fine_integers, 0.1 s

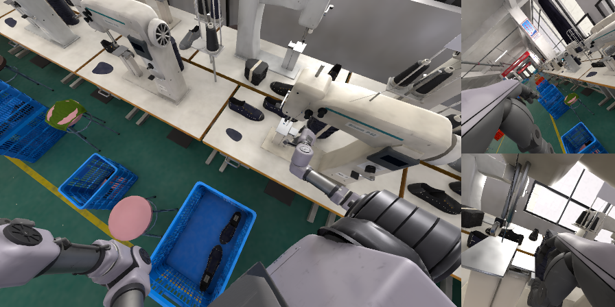R 316 -561 175, 33 -28 -90, 20 -91 35, 15, tips 15 26 108, 23 67 110, 5 44 74, -11 40 66, -27 38 59. L 492 369 574, 41 22 -89, -83 -30 -46, 96, tips 15 12 123, 26 -105 124, 5 -106 125, -16 -106 122, -40 -102 103. Base. Head -35 69. Camera 205 -33 925, 30 -21 -93, -57 -82 0
31588,-56065,17455,27576,3651,4302,1494,1546,2557,10820,2275,6748,10993,500,4354,7421,-1130,4001,6600,-2706,3767,5926,49191,36943,57373,-22218,15290,-3038,9600,1503,1197,12309,2592,-10543,12444,500,-10619,12530,-1612,-10641,12165,-3973,-10204,10317,0,0,0,-6102,11999

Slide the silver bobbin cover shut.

32479,-55697,17658,27573,3524,4442,1754,2310,2294,10942,2316,6820,10987,500,4355,7432,-1134,4001,6611,-2708,3766,5934,49378,37047,57515,-22200,15277,-3050,9600,1500,1194,12310,2592,-10540,12445,500,-10616,12531,-1612,-10641,12165,-3972,-10203,10318,-9,-2,-3,-6098,12000
